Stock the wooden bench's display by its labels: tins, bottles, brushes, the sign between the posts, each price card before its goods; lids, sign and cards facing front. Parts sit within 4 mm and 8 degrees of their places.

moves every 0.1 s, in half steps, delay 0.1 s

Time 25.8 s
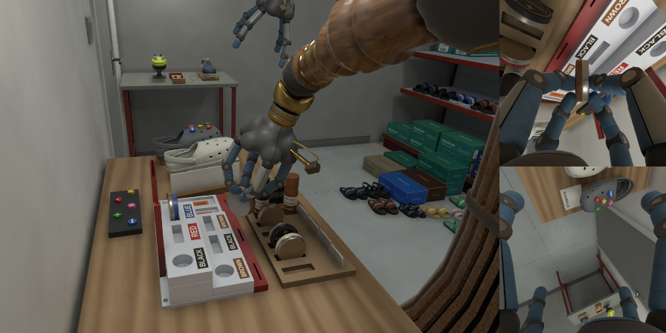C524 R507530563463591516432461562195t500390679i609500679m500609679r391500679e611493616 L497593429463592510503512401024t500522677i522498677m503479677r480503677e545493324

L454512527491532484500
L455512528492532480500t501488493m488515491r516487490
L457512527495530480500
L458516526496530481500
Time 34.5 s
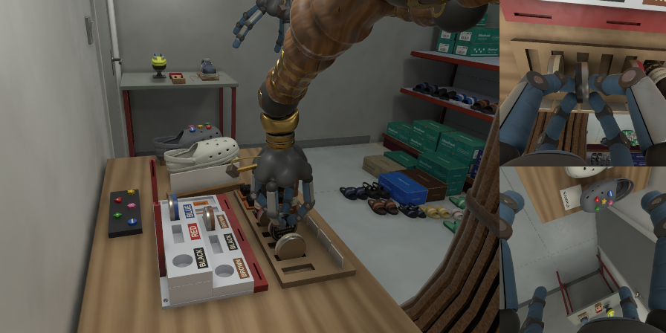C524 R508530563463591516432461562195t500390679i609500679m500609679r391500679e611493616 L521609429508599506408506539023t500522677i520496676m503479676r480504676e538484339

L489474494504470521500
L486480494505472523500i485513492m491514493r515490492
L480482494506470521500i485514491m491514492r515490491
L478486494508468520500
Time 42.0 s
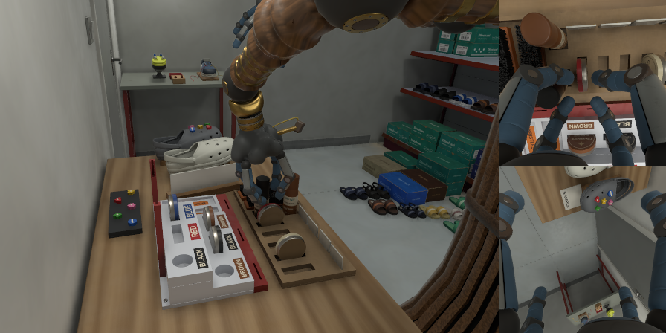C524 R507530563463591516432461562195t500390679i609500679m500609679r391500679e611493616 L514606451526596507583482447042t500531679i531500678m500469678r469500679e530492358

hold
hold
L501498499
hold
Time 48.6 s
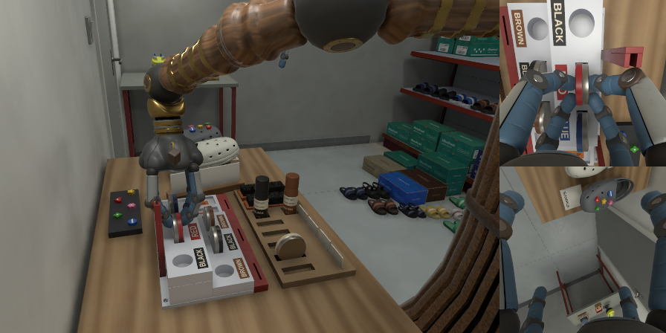C524 R508530563463591516432461562195t500390679i609500679m500609679r391500679e611493616 L462605418508596474450481415024t500522677i522498677m502478677r479502677e528498368

Lt501494497i491504496m496508496r508496496
L503502497t500500501i499500500m500501500r500500501
L503504497t500501500i501500500m500499500r499500500
Lt500502500i501501500m499498500r498499500
Lt500502499i502501499m499498499r498498499
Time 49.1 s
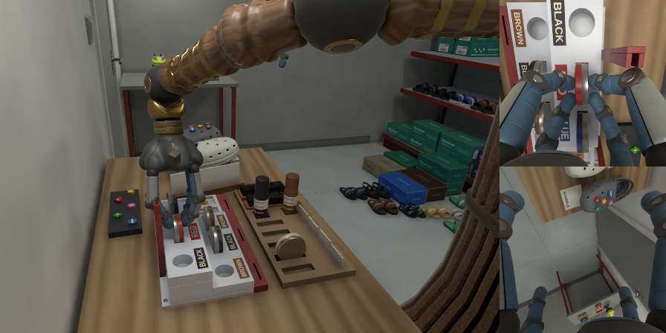C524 R508530563463591516432461562195t500390679i609500679m500609679r391500679e611493616 L463606418508596474450481415026t500523678i523496678m503477677r478503678e528499368

Lt500503500i503501500m499497500r497498500
L501492499t500504500i504502500m499496500r496498500
L501478499t500503500i504502500m499496500r496499500
L506466500t500501500i502501500m499498500r497500500e500482500
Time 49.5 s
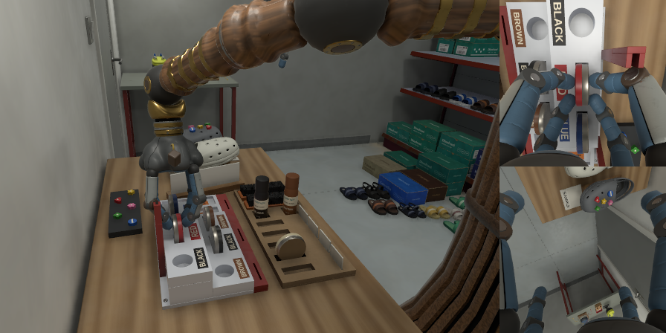C524 R507530563463591516432461562195t500390679i609500679m500609679r391500679e611493616 L462606418508596474450481415033t500527677i526497677m503474677r475501677e528499368

L511462503503498503500t500501501i502501501m499498501r496500501e502476493
L524464514508494506500t500507501i507501501m498493501r492499501e503472480
L541470530514490509500i507501501m499492501r492499501
L559476546521488513500t500506500i506501501m499494501r494499501
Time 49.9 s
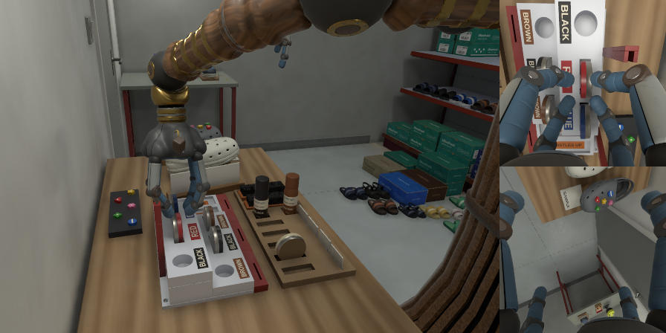C524 R508530563463591516432461562195t500390679i609500679m500609679r391500679e611493616 L465598420506597477453482414040t500530678i530499678m501471678r470501678e528492365

L572480556524486516500t500503500
L579482561526484516500m499499501e514482454
L580484565528482515500r499500500e514486459
L580488565529482514500m500499500e513498464
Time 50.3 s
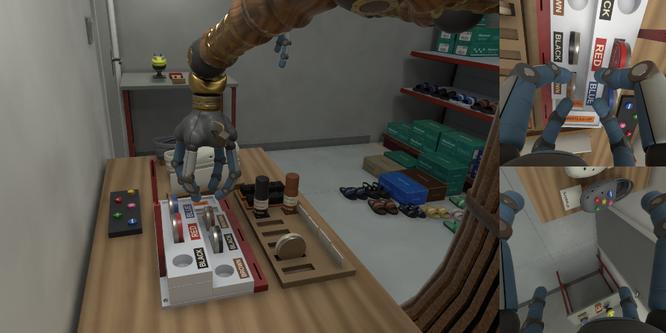C524 R508530563463591516432461562195t500390679i609500679m500609679r391500679e611493616 L479594433495600493464491407052t500536678i535500679m500465678r465500679e532486353

L579490563529484511500i501500500e513504464
L580490562529484511500e509512472
L580494562529484511500e508518473
L576498560529486511500e505526482
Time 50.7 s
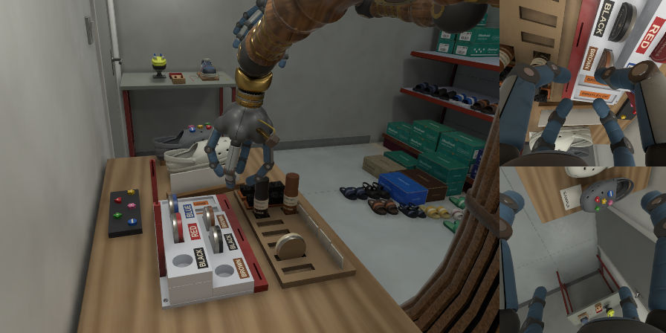C524 R508530563463591516432461562195t500390679i609500679m500609679r391500679e611493616 L496592448484598512476508403053t500536678i536500679m500464679r464500679e535485345

L568500555527488508500
L552506541521490505500
L533510524514492503500
L518508510508496503500
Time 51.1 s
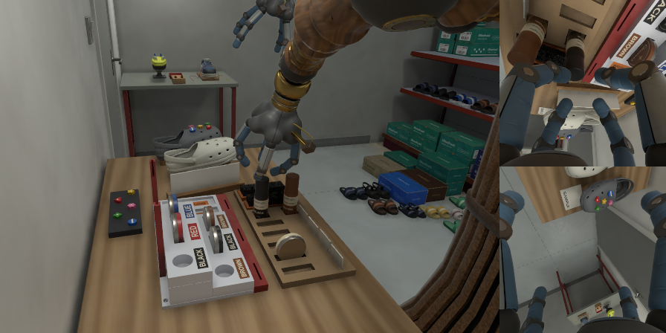C524 R508530563463591516432461562195t500390679i609500679m500609679r391500679e611493616 L510592461476593528485525404053t500536678i536500679m500464679r464500679e535492342

hold
L504500499
hold
hold
L499506499501500499500
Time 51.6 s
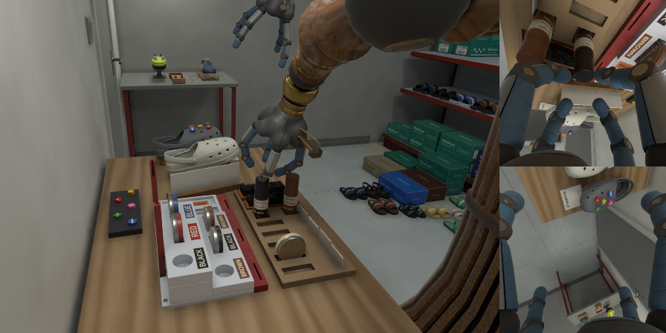C524 R507530563463591516432461562195t500390679i609500679m500609679r391500679e611493616 L512593462474591531486528405053t500536678i536500679m500464679r464500679e536495341

L497516497
L497524497
L500530497e497518508
L503532497
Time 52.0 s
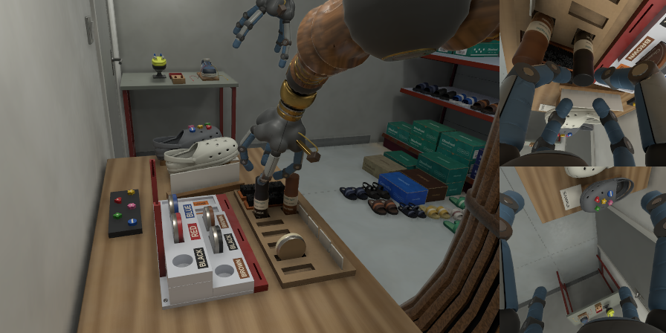C524 R507530563463591516432461562195t500390679i609500679m500609679r391500679e611493616 L511596462474591532487529405053t500536678i536500679m500464679r464500679e536498341

L504530499
L504528499
L503524497t500498500i498500500m500502500r502500500
L501514499t500493500i492500500m500508500r508500500
